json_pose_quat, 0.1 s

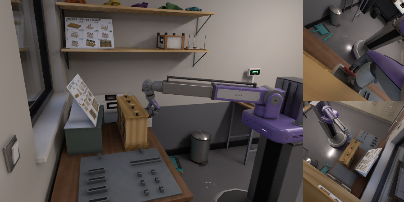R 743 -315 206, 37 2 -93, -93 -3 -37, 12, tips 14 33 122, 23 60 122, 6 60 122, -8 28 65, -18 31 57. Base. Camera 1114 978 757, -27 -91 -31, -96 27 3
{"arm": {"position": [0.743, -0.315, 0.206], "rotation": [0.139, -0.706, 0.682, -0.130], "gripper": 0.012, "thumb": [0.014, 0.033, 0.122], "index": [0.023, 0.060, 0.122], "middle": [0.006, 0.060, 0.122], "ring": [-0.008, 0.028, 0.065], "little": [-0.018, 0.031, 0.057]}, "base": [0.000, 0.000, 0.000]}

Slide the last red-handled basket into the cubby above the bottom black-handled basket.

{"arm": {"position": [0.744, -0.314, 0.208], "rotation": [0.160, -0.705, 0.675, -0.151], "thumb": [0.015, 0.034, 0.122], "index": [0.023, 0.061, 0.123], "middle": [0.006, 0.061, 0.122], "ring": [-0.008, 0.030, 0.073], "little": [-0.018, 0.032, 0.066]}}
